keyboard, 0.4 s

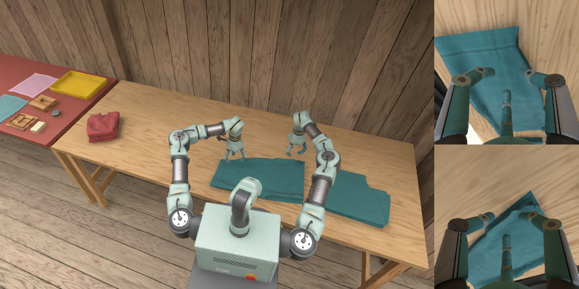R 388 1144 988, 1 100 2, 16 2 -99, 48, tips 0 -32 147, 28 16 147, -28 16 147. L 60 1138 939, 0 100 -4, -8 4 100, 48, tips 0 32 147, 28 -16 147, -28 -16 147. Base. Camera 1226, -2 74 67, 100 3 0

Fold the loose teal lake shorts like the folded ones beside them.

R> a22 r2 s2 k1 q11 z11 thumb 0 -4 0 index 5 2 0 middle -3 2 0 L> d22 r3 s31 i2 q12 z10 thumb 0 5 0 index 4 -2 0 middle -4 -2 0
